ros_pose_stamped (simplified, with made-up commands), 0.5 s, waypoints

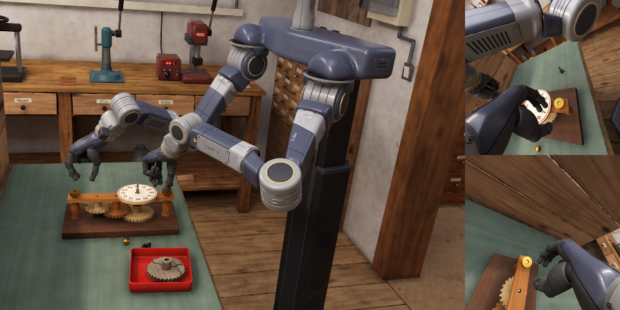R 623 -123 154, 0 0 -100, 85 -52 0, 29, tips 15 25 124, 24 68 125, 6 69 125, -10 40 62, -22 39 56. L 429 -16 153, 0 0 -100, -28 96 0, 29, tips 16 -25 125, 24 -69 126, 6 -68 125, -10 -40 64, -22 -40 57. Base. Camera 870 1187 777, -44 -81 -38, -89 45 9
right_pose: {position: {x: 0.6231, y: -0.1231, z: 0.1544}, orientation: {x: 0.873, y: 0.489, z: -0.001, w: 0.001}}
right_gripper: {position: 0.0290}
right_thumb: {thumb_x: 0.0150, thumb_y: 0.0246, thumb_z: 0.1243}
right_index: {index_x: 0.0236, index_y: 0.0682, index_z: 0.1248}
right_middle: {middle_x: 0.0061, middle_y: 0.0690, middle_z: 0.1255}
right_ring: {ring_x: -0.0097, ring_y: 0.0401, ring_z: 0.0618}
right_little: {little_x: -0.0215, little_y: 0.0391, little_z: 0.0558}
left_pose: {position: {x: 0.4287, y: -0.0156, z: 0.1528}, orientation: {x: 0.140, y: -0.990, z: 0.001, w: 0.000}}
left_gripper: {position: 0.0292}
left_thumb: {thumb_x: 0.0156, thumb_y: -0.0245, thumb_z: 0.1245}
left_index: {index_x: 0.0241, index_y: -0.0691, index_z: 0.1256}
left_middle: {middle_x: 0.0060, middle_y: -0.0683, middle_z: 0.1249}
left_ring: {ring_x: -0.0096, ring_y: -0.0400, ring_z: 0.0638}
left_little: {little_x: -0.0218, little_y: -0.0401, little_z: 0.0568}
base: {forward: 0.0000, left: 0.0000, turn_left: 0.000}

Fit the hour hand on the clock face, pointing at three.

right_pose: {position: {x: 0.5171, y: -0.1753, z: 0.1518}, orientation: {x: 0.776, y: 0.631, z: -0.002, w: 0.003}}
right_gripper: {position: 0.0289}
right_thumb: {thumb_x: 0.0151, thumb_y: 0.0247, thumb_z: 0.1243}
right_index: {index_x: 0.0235, index_y: 0.0683, index_z: 0.1248}
right_middle: {middle_x: 0.0061, middle_y: 0.0691, middle_z: 0.1255}
right_ring: {ring_x: -0.0097, ring_y: 0.0401, ring_z: 0.0656}
right_little: {little_x: -0.0207, little_y: 0.0390, little_z: 0.0589}
left_pose: {position: {x: 0.4936, y: 0.0678, z: 0.1147}, orientation: {x: 0.387, y: -0.922, z: 0.001, w: 0.001}}
left_thumb: {thumb_x: 0.0160, thumb_y: -0.0248, thumb_z: 0.1245}
left_index: {index_x: 0.0242, index_y: -0.0690, index_z: 0.1256}
left_middle: {middle_x: 0.0060, middle_y: -0.0693, middle_z: 0.1249}
left_ring: {ring_x: -0.0095, ring_y: -0.0398, ring_z: 0.0652}
left_little: {little_x: -0.0209, little_y: -0.0390, little_z: 0.0594}
base: {forward: 0.0002, left: 0.0002, turn_left: 0.000}
